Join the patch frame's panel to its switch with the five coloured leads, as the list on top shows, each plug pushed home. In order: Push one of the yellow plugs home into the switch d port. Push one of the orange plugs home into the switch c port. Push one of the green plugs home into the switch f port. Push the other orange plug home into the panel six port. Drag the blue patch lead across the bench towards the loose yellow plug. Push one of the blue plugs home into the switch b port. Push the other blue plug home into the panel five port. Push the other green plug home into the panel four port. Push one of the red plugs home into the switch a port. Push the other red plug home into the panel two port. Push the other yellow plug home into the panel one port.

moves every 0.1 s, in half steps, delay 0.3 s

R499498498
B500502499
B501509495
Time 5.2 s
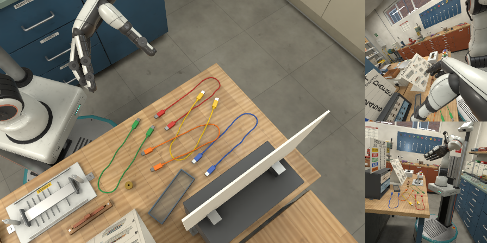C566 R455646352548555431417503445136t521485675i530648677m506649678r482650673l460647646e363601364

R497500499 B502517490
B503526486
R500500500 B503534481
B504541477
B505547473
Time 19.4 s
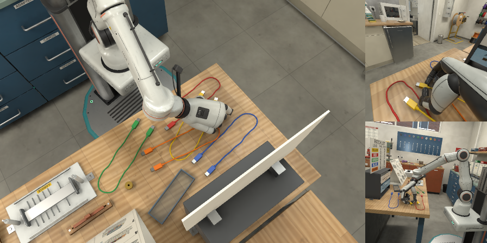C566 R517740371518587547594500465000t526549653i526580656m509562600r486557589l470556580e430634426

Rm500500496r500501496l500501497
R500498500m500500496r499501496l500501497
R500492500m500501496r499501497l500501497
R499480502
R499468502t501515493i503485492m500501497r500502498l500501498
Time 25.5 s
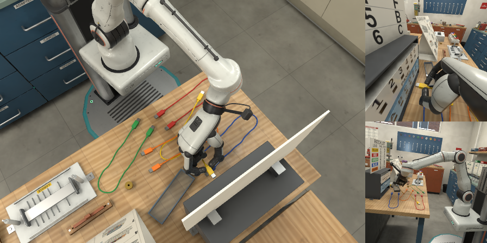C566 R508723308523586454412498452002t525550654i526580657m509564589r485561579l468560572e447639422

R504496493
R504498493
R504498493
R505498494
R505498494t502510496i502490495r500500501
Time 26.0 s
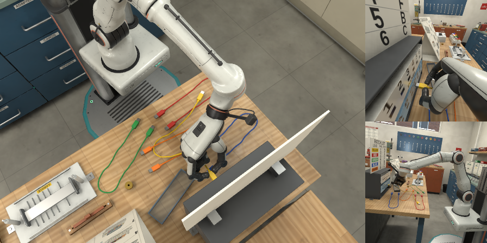C566 R510723305523585453412497452002t525550654i526580657m509564589r485561579l468560572e449640420

R504498493t502512495i502488493
Rt502514494i502486492
Rt502516493i502484491
R501498498t503518492i503483490
Rt504519491i504481489
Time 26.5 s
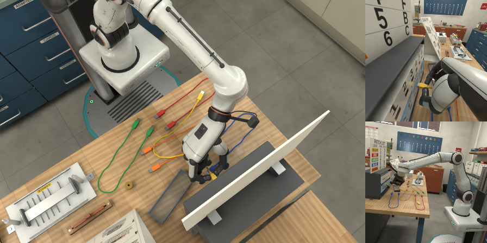C566 R511723303523585453412498453001t524550654i526580657m509564589r485561580l468560572e450641419

Rr500500499
R503498497
R504498493
R506496490
R508494488
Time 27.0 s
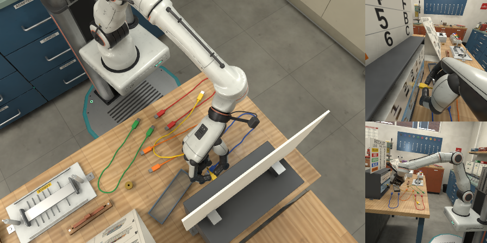C566 R511723304523585453412498453001t525550654i526580657m509564589r486561579l468560572e450641419

R506498490
R506502490
R506498490500498500500
R504494493500494500500
R502496494500490500500
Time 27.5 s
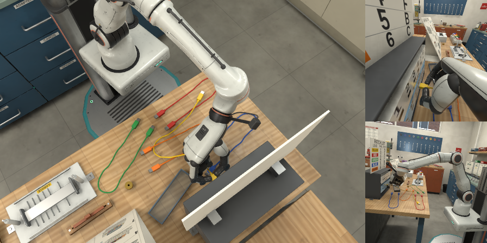C566 R512723302523585453412498453001t524550653i526580657m509564589r486561579l468560572e451642418

R501498496500490500500
R501498498
R500498500
hold
R499498502
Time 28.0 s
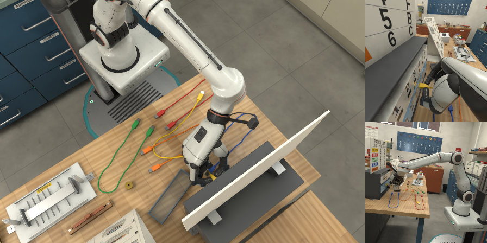C566 R512723302526585454415498448001t524550654i526580657m509564589r486561579l468560572e449641419

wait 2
Rt502512495i502487493
Rt501503499i501497499
Rt500499500i500501500
Rt500498500i500501500
Ri500502500
Rt501498500i500502500
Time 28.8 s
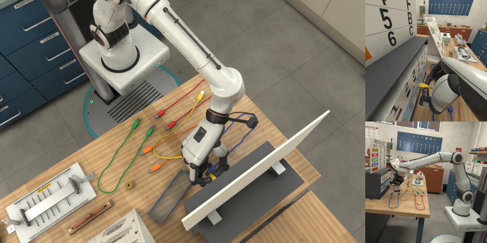C566 R512723302526585454415498447003t524549654i526581657m509564589r486561579l468560572e449641420

hold
R499498502
Rt500501500i500502499m500498507r500499502l500499502
Rm500499508r500497509l501496505
Rm500500508r500498506l501497508
Rm500500508r500496506l501499504
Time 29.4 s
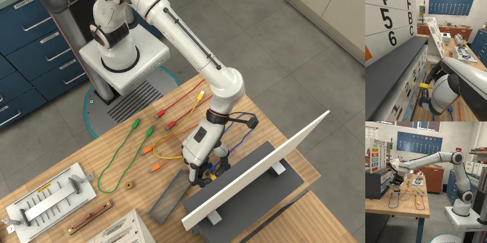C566 R512723302526585455415498447006t525547654i526585656m509563593r486560581l468559573e449641420

Rt499500501m500500503r500497505l501500502
R497496503m500500503l501500502
R496492505m500500503r500500503
R494484508i499500500r500501502l500500502
R487472515500502500500m500500502r500501502l500500502
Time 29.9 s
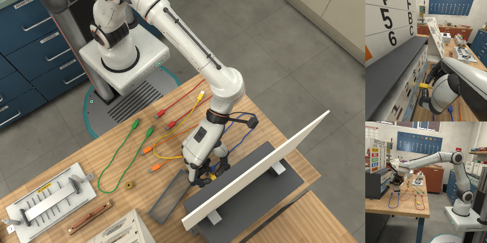C566 R512723302526585455415498447006t524548655i526586656m509563601r486556590l469556580e449641420

R479466522501506498500t500498500i499501501m500499502r500501502l500500502
R472468523501514496500l501500502
R467478520501522496500t500497500i500503500
R464488517502530494500l501499501
R461496514502534494500t501498500i500503500
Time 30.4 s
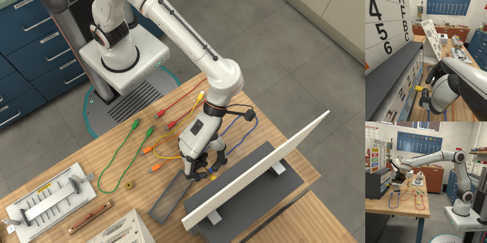C566 R508717306525585453412499452007t524546655i525587657m509562605r486557594l469556583e445638424

R460502513502536494500t500498500
R461504514502538494500
R461506514502540494500
R463508513502538494500
R464512511502538494500
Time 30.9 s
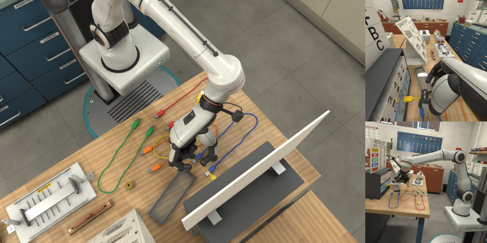C566 R496715311513584448401506485012t524543655i525590657m509562605r486557594l470555584e446639423

R466514513503538497500
R466514513503538497500
R465516510503538497500
R464518511501538498500
R467520511503538500500
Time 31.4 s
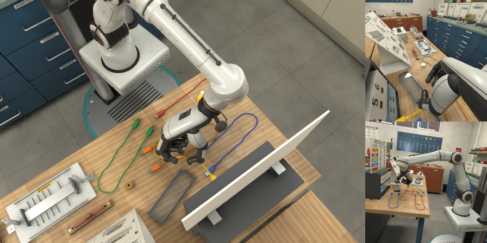C566 R486719314498585447403511521012t524543655i525590657m509562605r486557594l470555584e449641418

R468522510503538500500
R469522508503538500500
R472522508503532500500
R475524508502528501500
R483528504500518500500
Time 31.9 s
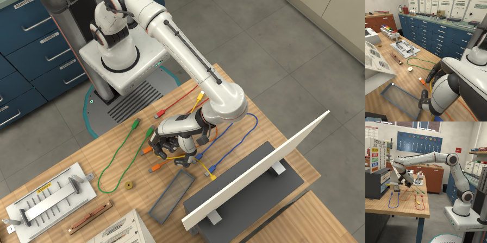C566 R478724317482586452415511551012t524543655i525590657m509562605r486557594l470555584e453646410

R490530502500510500500
R495522503
R499514502
R499504502
hold
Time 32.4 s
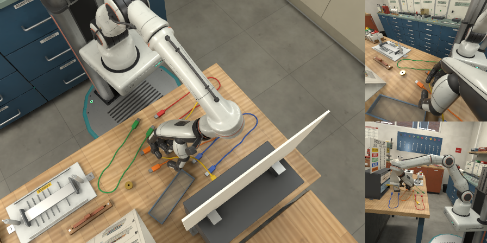C566 R474732318474586456424510564012t524543655i525590657m509562605r486557594l470555584e454650406

hold
hold
R494500498
R488504495
R477514493503500500500
R471524491
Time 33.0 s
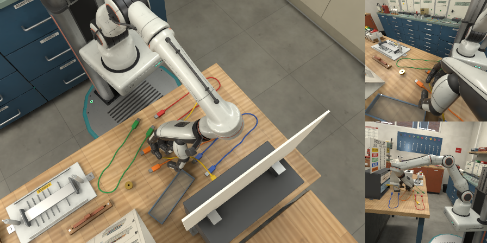C566 R474732318475586456424510564012t524543655i525590657m509562605r486557594l470555584e454650405

R475530492
R485530495t500504500i500497500
R493522499t500506500i500495500
R497512500i500494500
Rt500503500i500496501
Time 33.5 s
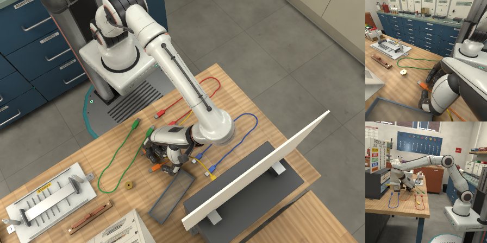C566 R468739316474586457424509564011t524544655i525590657m509562605r486557594l470555584e453650404

R500508500t500498500i500500501
Rt501504497i501495498m500500498r500500498l500500499
Rt502512493i502488494m500500495r500500496l500501496
R500506500500500500500t502517491i503484491r500500496l501501496
Rt502515493i503486493m500500495r500500496l501501496
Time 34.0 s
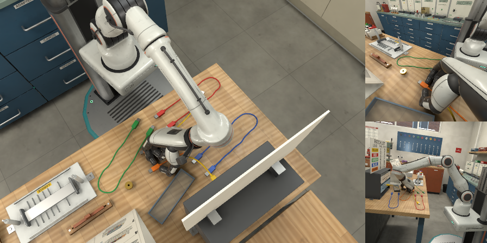C566 R468740316474586457424509564004t524548654i526584655m509562605r486557594l470555584e453650403

Rt502516494i503484493m500500496r500500496l501501497
Rm500500496r500500496l501501497
Rm500500496r500501496l500501497
Rm500500496r500501496l500501497
R498502499t502516493m500500496r500501496l500501497
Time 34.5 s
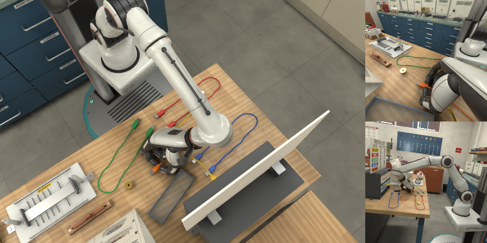C566 R468740316474587457424509564000t525551653i528582655m509562597r486557587l470557578e453651403

R498498499m500501496r499501497l500501497
R497490500
R497476500i501484491m500502498r499502498
R499464502500498500500t503514495i501484492m500502498l500501499
R503462503500496500500t502510497i499488495m500501498r500502498l500501498
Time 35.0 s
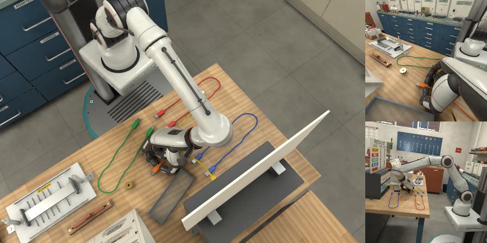C566 R468740316474587457424509564000t524551653i528582656m509562591r486558581l469559573e453651403

R512462502497490500500t502506498i498492496r500502498
R521464503497480500500
R530464505498472499500l500500501
R537464503498466499500t502508497i502491495m500500501
R541466504497464500500t502511496i502489494
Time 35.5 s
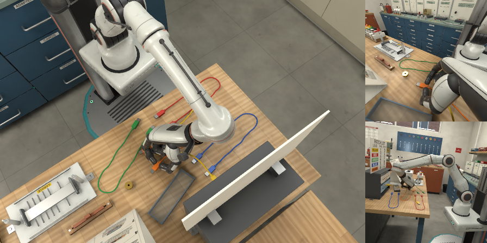C566 R471730316478586454418510557001t524550654i526581656m509564588r486561579l469560571e451647408

R544470504497462500500t502509497i502491495
R544474504497464500500t502511496i502489494
R544474504497462500500t503513495i503487493
R544478504499462502500t503515494i503485492
R546482502499464502500t503516492i503484490l501499500
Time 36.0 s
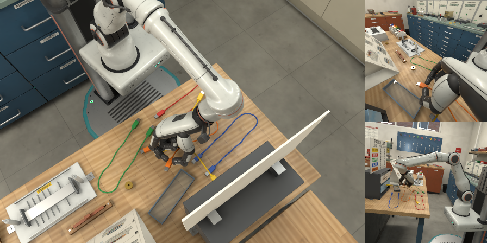C566 R482722316494586449405510529001t524550654i526581656m509564589r486561579l468560572e449642417

R547486501497464503500t503518492i503482489
R547490503499462504500
R547494503499462504500
R548498502499464504500
R547502501499466507500
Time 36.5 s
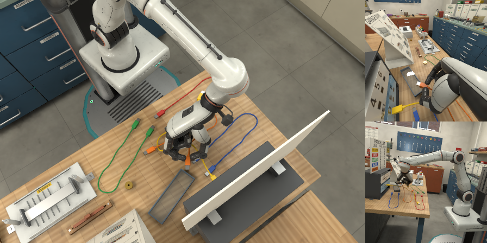C566 R496718316510585449400508494001t525551654i526581656m509564589r486561579l468559572e447639423

R547504501499468507500
R540510500500472506500
R528516495500482503500
R518520492500490500500
R509516492t503514493i502484490
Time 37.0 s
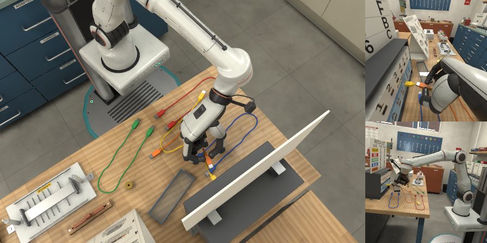C566 R511719316521587455409500460000t525551654i527582656m509564589r486561579l468559572e448639425

R502508494t502510496i501488493m500500499l500501500
R498502499t501512495i502488494
Rt501509496i502491496l501500500
hold
Rm500500501
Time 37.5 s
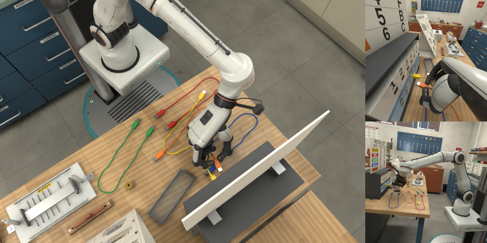C566 R515723315522587456410500456001t524551654i526581656m509564588r486561579l468560572e450640423

R498498499
R501498496
R502498494499498502500
R502498491499496502500
R503496490499496502500
